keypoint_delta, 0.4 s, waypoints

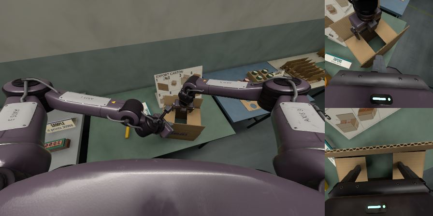R 133 646 392, 2 98 19, 99 0 -11, 110. L 43 533 234, 49 79 37, 61 -1 -79, 0. Base. Camera 846, 0 84 54, 100 0 0

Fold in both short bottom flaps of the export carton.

R501501500496500503504501500 L519503466484501523478501518 B500499500
